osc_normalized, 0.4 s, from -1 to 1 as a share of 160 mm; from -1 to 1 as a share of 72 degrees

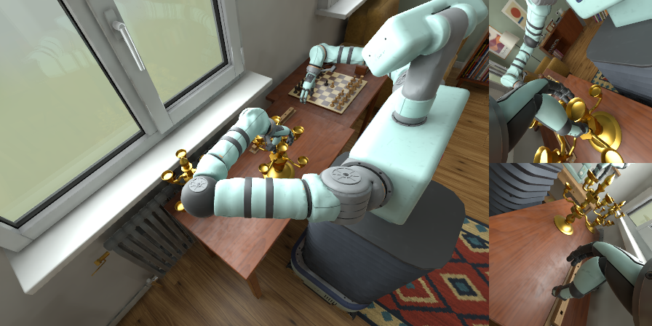R 478 -345 162, -1 -1 -100, 1 100 -1, 53, tips 13 7 104, 20 72 105, 6 72 105. L 351 63 266, 0 -2 -100, 27 96 -2, 53, tips 13 -7 104, 20 -72 105, 6 -72 105. Base. Camera 37 536 909, 46 -41 -79, -76 -64 -11

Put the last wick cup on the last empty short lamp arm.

[0.000, 0.000, 0.000, 0.000, 0.000, 0.000, -0.31, 0.000, 0.000, 0.000, 0.000, 0.000, 0.000, 0.000, 0.000, 0.000, 0.001, 0.000, 0.102, 0.000, 0.000, 0.000, -0.33, 0.000, 0.000, 0.000, 0.000, 0.000, 0.000, 0.000, 0.000, 0.000, 0.000, 0.000, 0.000]
